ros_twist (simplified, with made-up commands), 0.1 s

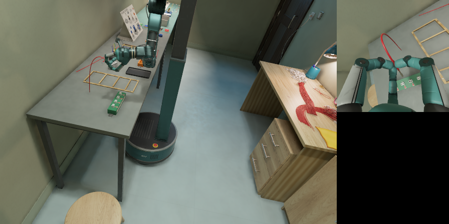R 265 381 1053, 76 0 -65, -56 -50 -65, 3, tips 0 -8 136, 12 7 136, -7 4 136. Base. Camera -119 1406 1620, -1 -78 -62, -98 -12 16

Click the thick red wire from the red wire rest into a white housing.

twist: {linear: {x: 0.000, y: 0.002, z: -0.089}, angular: {x: 0.00, y: 0.00, z: 0.00}}
gripper: {position: 0.000}
thumb: {thumb_x: 0.000, thumb_y: 0.000, thumb_z: 0.000}
index: {index_x: 0.000, index_y: 0.000, index_z: 0.000}
middle: {middle_x: 0.000, middle_y: 0.000, middle_z: 0.000}
cmd_vel: {linear: {x: 0.000, y: 0.000}, angular: {z: 0.00}}
